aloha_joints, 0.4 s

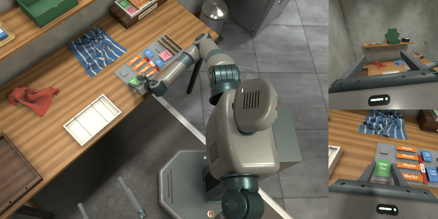R joints -8 57 -31 124 -7 -87 -82, 440 -507 35, 49 -54 -69, -74 -68 0, 58. L joints 37 48 4 133 -85 60 7, 526 196 589, 51 -86 -7, -85 -52 11, 128. Torso joints 880. Base. Camera 409 314 1496, -9 -40 -91, -100 4 8
[0.648, 0.837, 0.064, 2.325, -1.490, 1.053, 0.118, 1.00, -0.137, 0.989, -0.538, 2.172, -0.114, -1.512, -1.436, 0.45, 0.880, 0.000, 0.000, 0.000]

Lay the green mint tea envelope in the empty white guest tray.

[0.648, 0.837, 0.063, 2.323, -1.489, 1.053, 0.116, 1.00, 0.012, 0.928, -0.564, 2.251, -0.114, -1.685, -1.538, 0.43, 0.880, 0.000, 0.000, 0.000]
